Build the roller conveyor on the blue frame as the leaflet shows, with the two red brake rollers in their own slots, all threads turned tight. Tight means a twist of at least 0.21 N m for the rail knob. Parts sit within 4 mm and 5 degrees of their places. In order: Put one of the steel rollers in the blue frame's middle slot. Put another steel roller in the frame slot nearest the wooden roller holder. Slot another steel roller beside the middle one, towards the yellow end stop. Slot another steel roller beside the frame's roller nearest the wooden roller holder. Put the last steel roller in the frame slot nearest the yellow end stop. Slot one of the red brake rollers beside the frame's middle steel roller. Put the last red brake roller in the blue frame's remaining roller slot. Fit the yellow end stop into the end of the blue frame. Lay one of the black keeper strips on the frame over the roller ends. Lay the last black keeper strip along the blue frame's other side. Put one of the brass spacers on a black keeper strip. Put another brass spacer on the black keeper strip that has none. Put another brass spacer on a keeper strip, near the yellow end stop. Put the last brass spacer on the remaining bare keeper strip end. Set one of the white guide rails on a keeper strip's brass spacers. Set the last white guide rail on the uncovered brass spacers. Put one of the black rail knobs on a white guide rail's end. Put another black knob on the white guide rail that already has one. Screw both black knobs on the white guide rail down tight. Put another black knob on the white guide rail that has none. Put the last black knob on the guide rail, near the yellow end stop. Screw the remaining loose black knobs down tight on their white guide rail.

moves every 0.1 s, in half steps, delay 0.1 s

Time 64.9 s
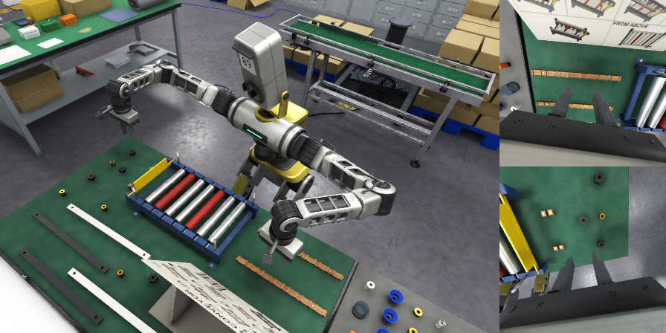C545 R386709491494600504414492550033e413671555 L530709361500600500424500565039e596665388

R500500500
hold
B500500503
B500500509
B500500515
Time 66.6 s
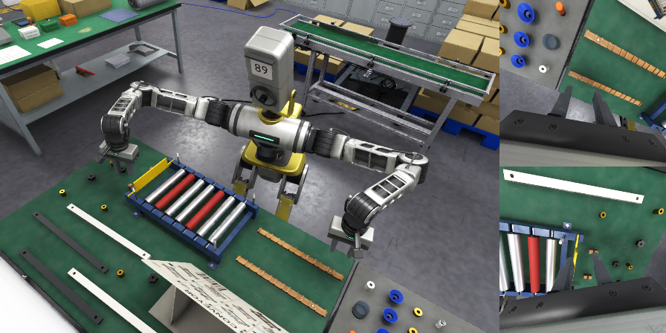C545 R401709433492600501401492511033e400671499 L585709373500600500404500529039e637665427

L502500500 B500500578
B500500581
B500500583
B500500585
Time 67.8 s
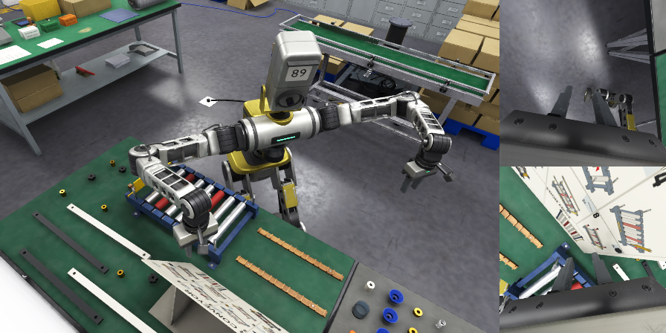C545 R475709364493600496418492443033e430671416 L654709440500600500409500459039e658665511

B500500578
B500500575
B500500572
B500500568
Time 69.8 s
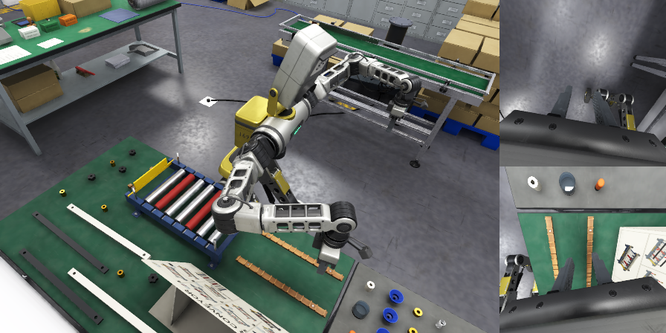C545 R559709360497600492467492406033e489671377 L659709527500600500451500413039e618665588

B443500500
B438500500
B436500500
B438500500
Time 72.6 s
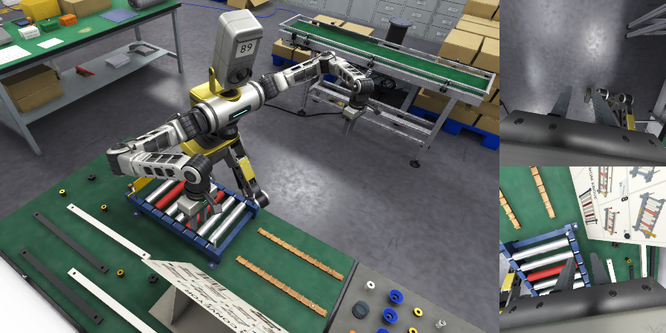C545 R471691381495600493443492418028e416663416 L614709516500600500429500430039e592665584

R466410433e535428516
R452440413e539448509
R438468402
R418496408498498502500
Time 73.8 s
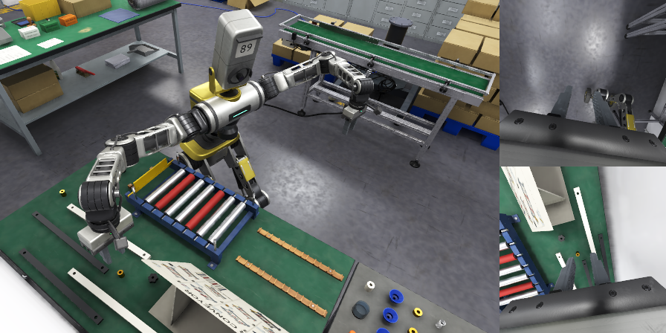C545 R421689348494599490445488417028e412663418 L614708516500600500429500430039e592665584

R419594478497498503500
R427600477495498503500
R433604477
R437606478498500502500
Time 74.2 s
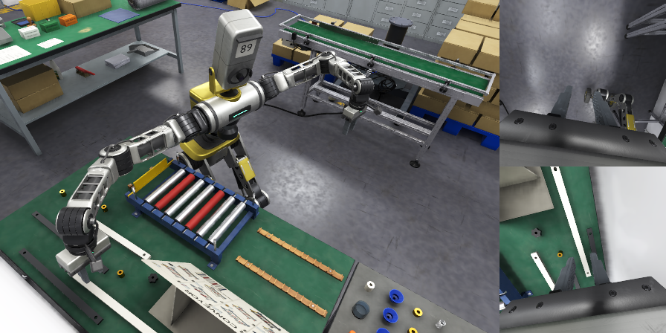C545 R404709343492599488447485417028e405674419 L614709516500600500429500430039e592665584

R441604479498498502500
R455592484
R468572489498500502500
R485540493
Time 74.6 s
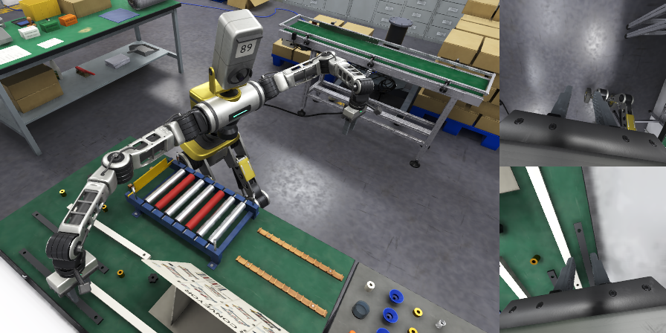C545 R392731339491599487447484417028e406679418 L614708516500600500429500430039e592665584

R497514497498500500500
hold
hold
hold
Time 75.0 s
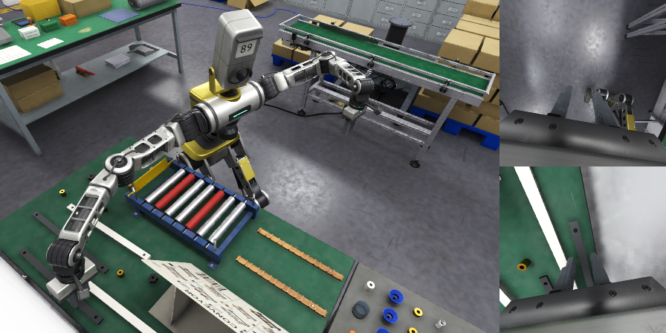C545 R390737338491599486447483417028e407681417 L614708516500600500429500430039e592665584

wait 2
R500502498
hold
R502500500
hold
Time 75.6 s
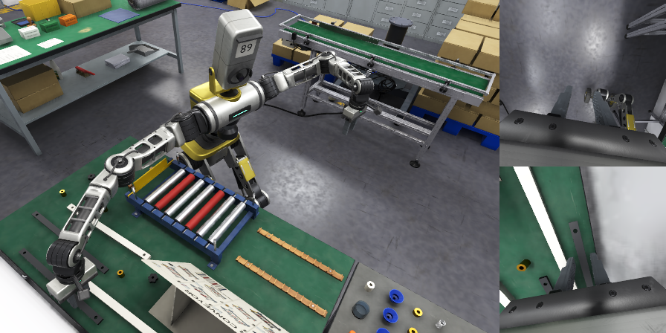C545 R390737338491599486447483417028e407681417 L614709516500600500429500430039e592665584

hold
R485536505
R473568510
R475572509
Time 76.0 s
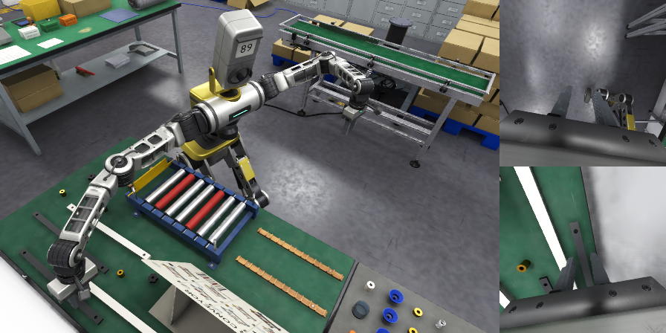C545 R388742339491599486447483417028e406683418 L614709516500600500429500430039e592665584

R493554503
R502530500
R500512500
hold
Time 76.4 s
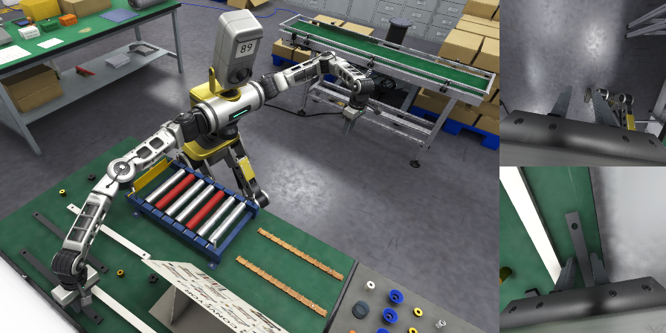C545 R386751340491599486447483417028e407686417 L614709516500600500429500430039e592665584

hold
hold
R498502500500498500471
hold
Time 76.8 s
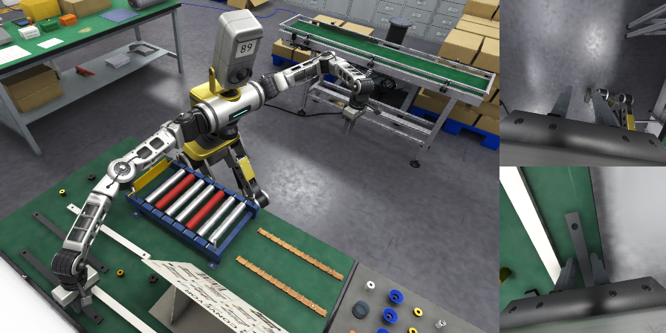C545 R386751340491599486448483417019e407686417 L614709516500600500429500430039e592665584

hold
hold
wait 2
R501462504
R504418509
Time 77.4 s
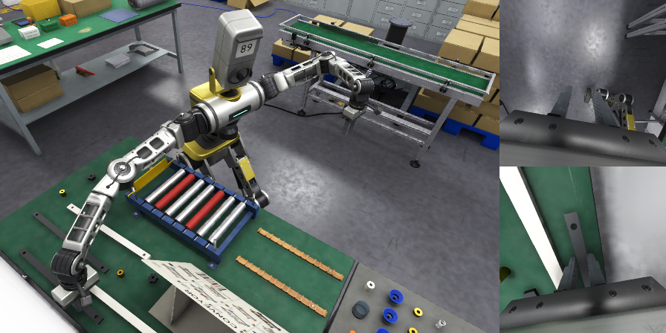C545 R386751340491599486448483416019e407686417 L614709516500600500429500430039e592665584

R513388515
R518378519
R525374518
R531376515
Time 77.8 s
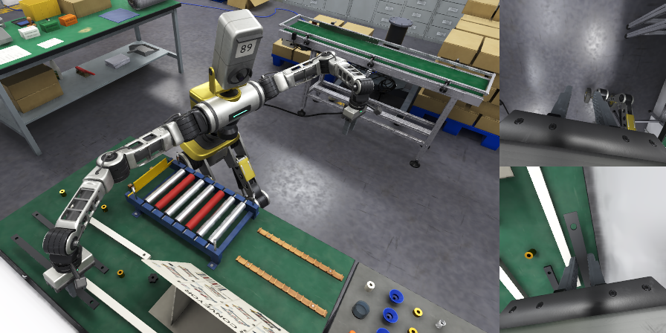C545 R390724343491599485448483416019e400682422 L614708516500600500429500430039e592665584

R540378513
R550380513
R559384513
R567388511
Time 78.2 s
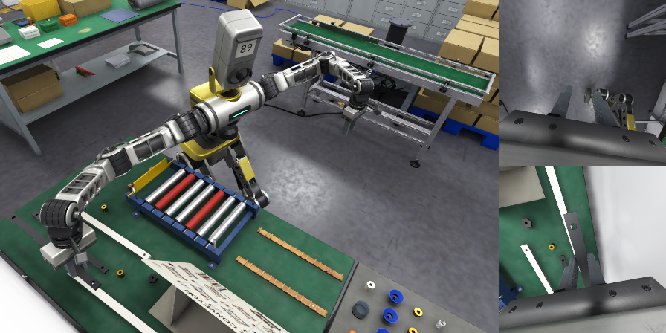C545 R399698346491599485448483416019e404674420 L614708516500600500429500430039e592665584

R576394509
R582400508
R590410510502500500500e563430492
R595418515502500498500e564424500
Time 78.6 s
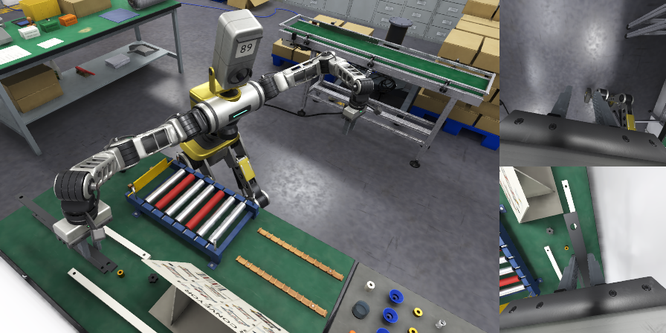C545 R417677348491599486448484416019e416660417 L614708516500600500429500430039e592665584

R595428526504500499500e555428512
R595440534504500499500e543436520
R591458541503500497500e517450522
R587474549503500497500e499466522
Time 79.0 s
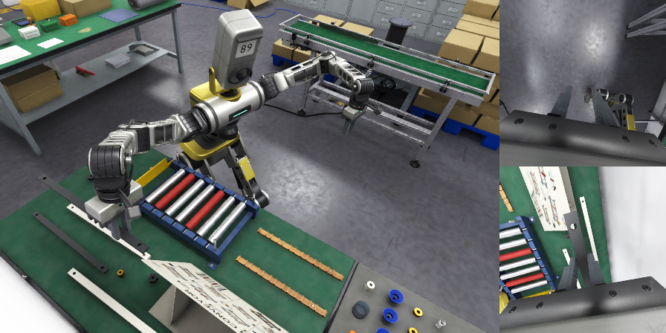C545 R437664354493599488447486416019e425647421 L614709516500600500429500430039e592665584

R583494560505500497500e483482519
R583510568507500497500e476494515
R583526578507498497500
R581536586507498497500
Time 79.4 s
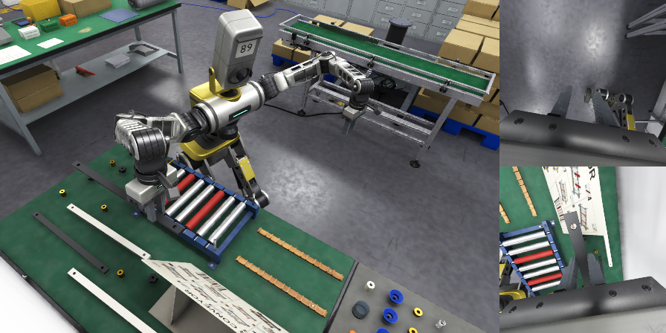C545 R455665368494599491447489416019e420645424 L614708516500600500429500430039e592665584

R581540594507498497500e477526495
R581540596507500495500e489530487
R578538598e497524487
R576536601505500497500
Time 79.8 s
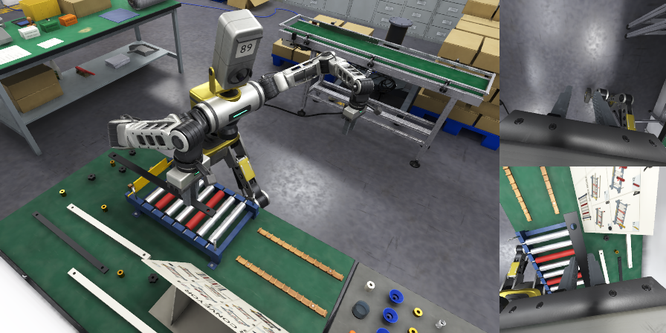C545 R472673388496600494446493416019e417649422 L614709516500600500429500430039e592665584

R573532605507498495500
R569532604
R562534596505498497500e518484502
R554540586505500497500e520484502
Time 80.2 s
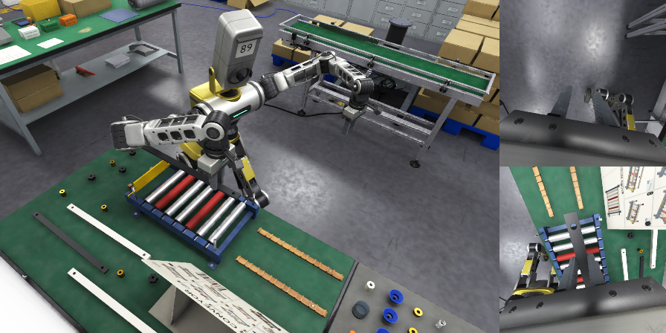C545 R485680407498600497446496416019e419649422 L614708516500600500429500430039e592665584

R548552577505500497500e519492496
R542568567
R538586558503498497500e523520479
R532598548
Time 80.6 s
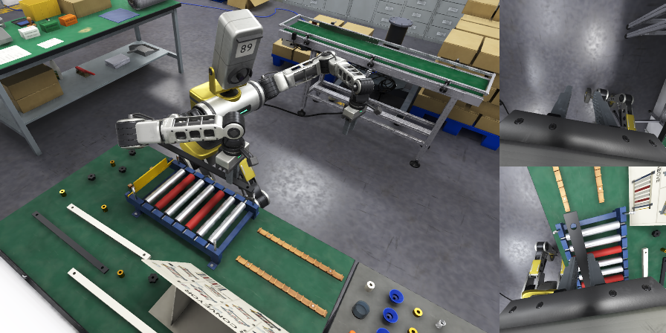C545 R496695424499600499446499416019e425647420 L614709516500600500429500430039e592665584

R525594534
R517578524
R508546512
R501516504502500500500
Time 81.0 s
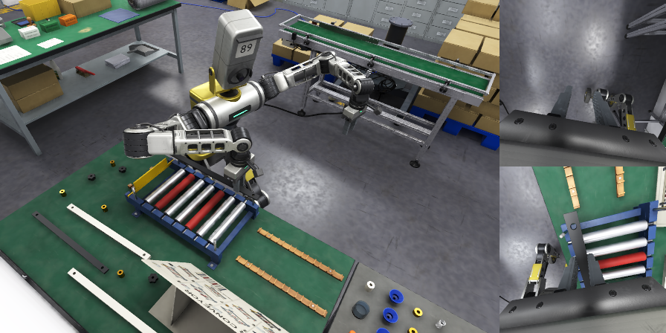C545 R500711429500600499447499415019e429651416 L614709516500600500429500430039e592665584

hold
hold
R505502534503498505500
R507504561505496507500
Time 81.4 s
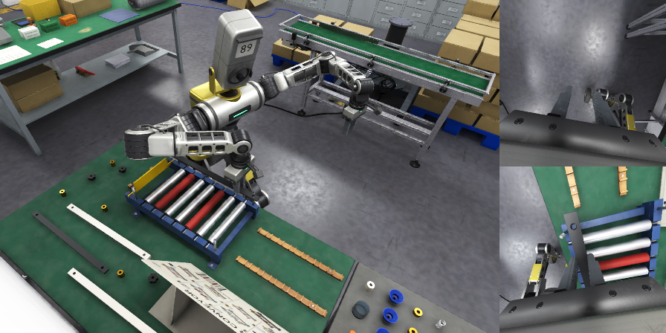C545 R500711432499600501446500416019e431651416 L614708516500600500429500430039e592665584

R505510548503496507500
R502516519
R500516502
R500512500
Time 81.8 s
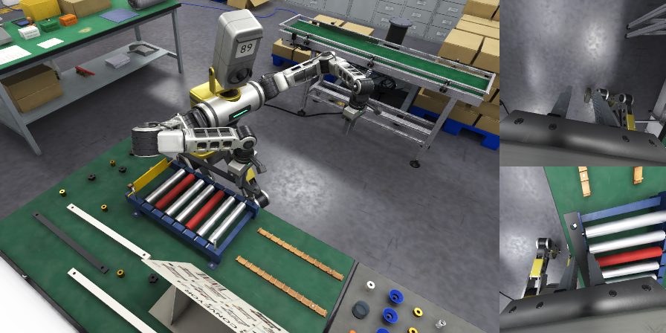C545 R501714438496600502448500415019e435649416 L614708516500600500429500430039e592665584

R500508500
R498508500
R498510500
R500510500
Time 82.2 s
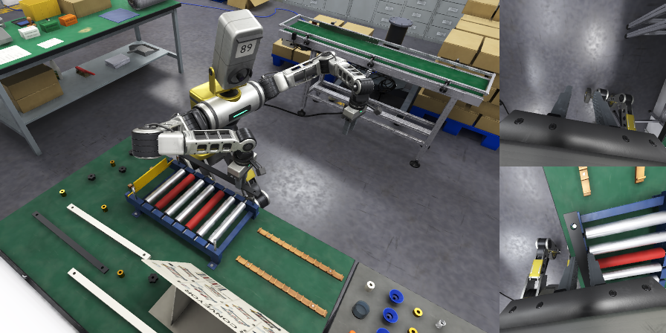C545 R501716438497600502448500415019e435650416 L614708516500600500429500430039e592665584

R500508500
hold
hold
hold
R500500500497500495500e495494505
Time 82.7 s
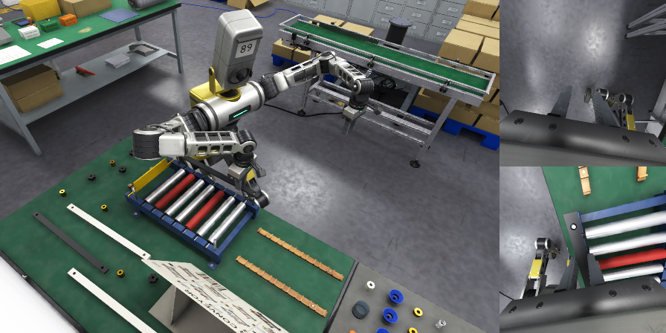C545 R501717438496600502448500415019e435650416 L614709516500600500429500430039e592665584

R500502500495500493500
hold
R502502500499502496500
R502500500498502498500
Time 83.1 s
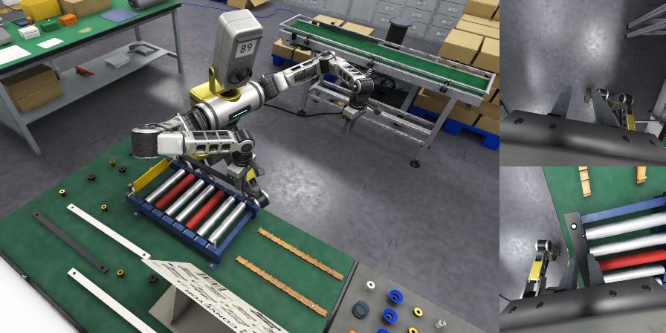C545 R501718438499600501448500415019e434650416 L614709516500600500429500430039e592665584

hold
R500500502500502500500
hold
R500500500502502502500
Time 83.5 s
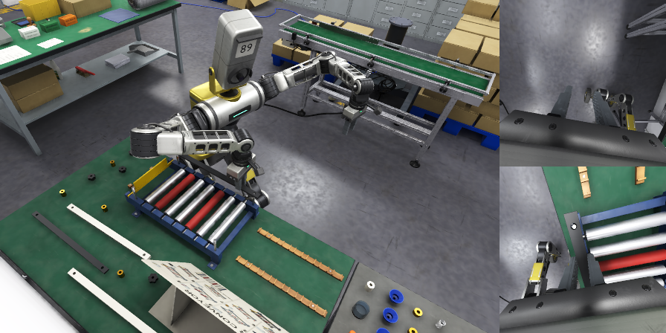C545 R501718438500600500447500415019e434650416 L614709516500600500429500430039e592665584

R500500500502504502500
R500506500500502500500
R500510500500500500500
R500508500
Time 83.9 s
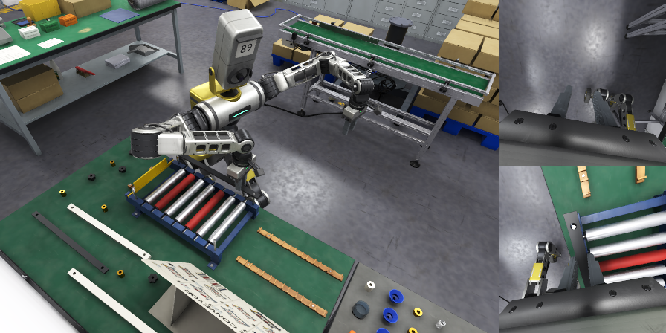C545 R501718438500600500446500416019e434650416 L614709516500600500429500430039e592665584

R500502500500500500500
hold
hold
R500500500
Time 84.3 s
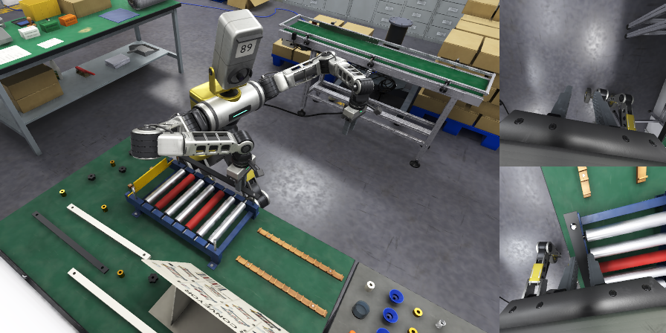C545 R501719438500600500446500416019e434650416 L614708516500600500429500430039e592665584

R500508500
R500544502
R500576502
R502566502e519536480
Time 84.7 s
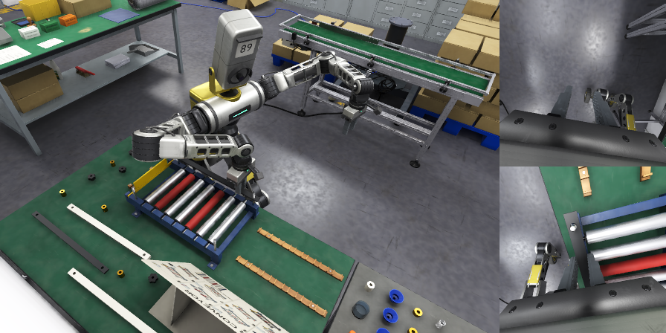C545 R501725438500600500446499416019e435651415 L614708516500600500429500430039e592665584

R502536502
hold
R501502504
hold
hold
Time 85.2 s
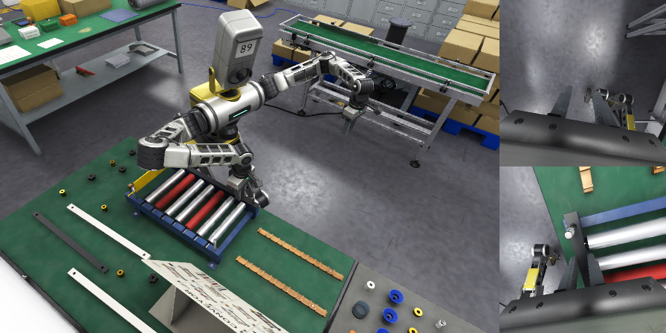C545 R501732438499600499446499416019e438656412 L614708516500600500429500430039e592665584

R500500500500500500500
hold
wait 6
R500500500500500500515
hold
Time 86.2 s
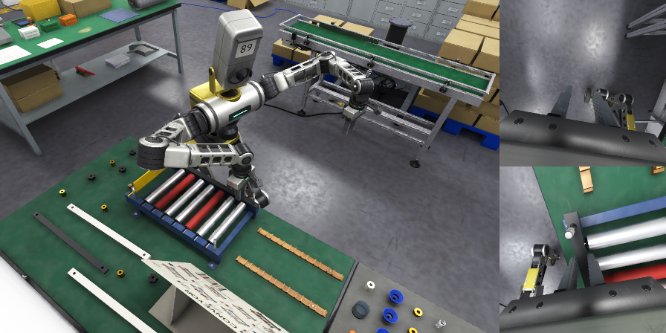C545 R501732438499600499446499416034e438656412 L614709516500600500429500430039e592665584

hold
hold
R498492498
R494464490502500498500
R483440476502498498500
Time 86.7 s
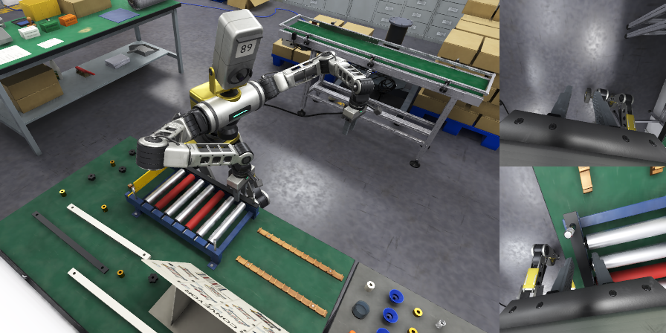C545 R501731438499600499447499416034e438656412 L614709516500600500429500430039e592665584

R465438445500496500500
R449452419500492500500
R440468404500490500500
R437480400500488502500e427544514
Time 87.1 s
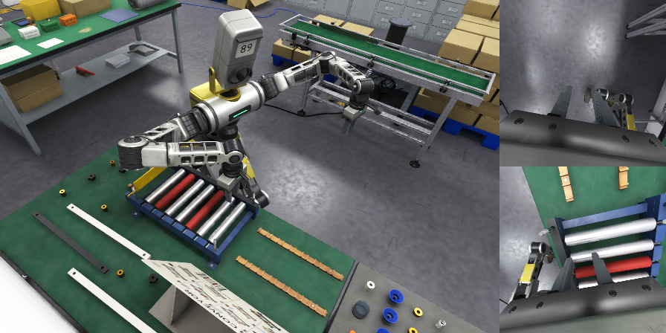C545 R491718422501600500451501413034e419662415 L614708516500600500429500430039e592665584

R437490400500488502500e441542515
R437496400500488502500e450544513
R435500397498488502500e462538512
R436500395498488502500e471532510
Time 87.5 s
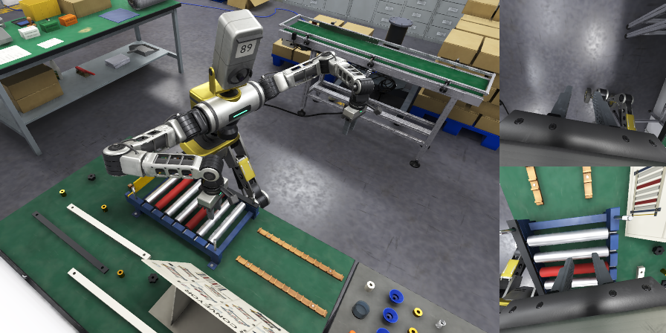C545 R477717401500600501459501409034e408671418 L614708516500600500429500430039e592665584

R435498397498490502500e480524508
R438500402500492502500e488512506
R449510419e496512501
R462516440
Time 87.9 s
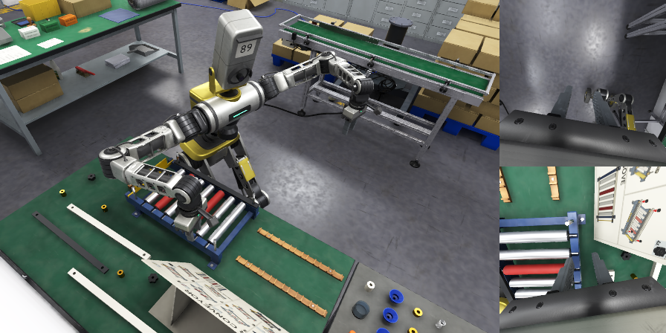C545 R465717383500600501464501407034e405675419 L614709516500600500429500430039e592665584

R479514467
hold
hold
hold
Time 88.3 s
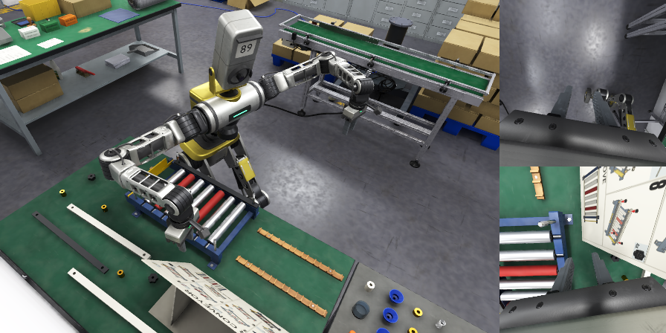C545 R462719377500600501464500407034e405676419 L614709516500600500429500430039e592665584

B498500495
B493500481
R498500500 B487500462
R496500501 L498498500 B482501447
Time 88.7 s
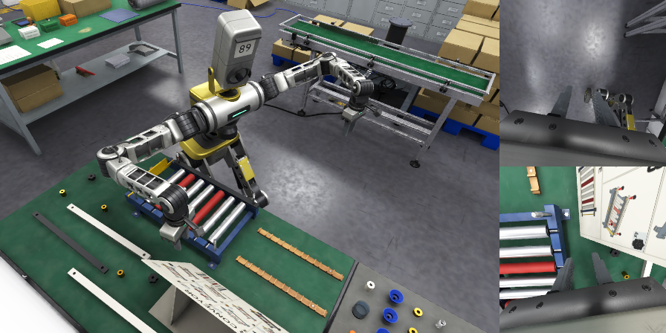C545 R455719379499600500461500408034e401676422 L612709512500600500426500432039e593665582

R496500501 L498498498 B479501440
B479501440
B481501447
B486501460
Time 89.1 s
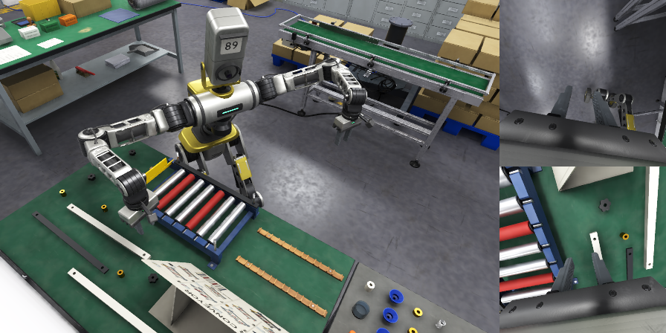C545 R420719394500600500444500417034e374677448 L600708494500600500415500448039e595665565

B493501479
R504500499 L502502500
R505500497 L502502502
L502502502
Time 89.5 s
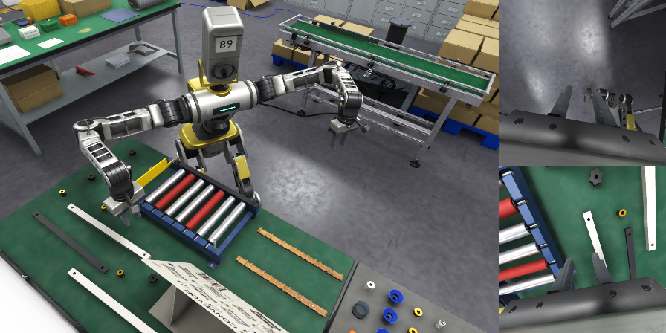C545 R415719397500600500441500419034e371676453 L598709491500600500413500451039e595665562

hold
hold
R495502497
R468514480500498500500
R437528463
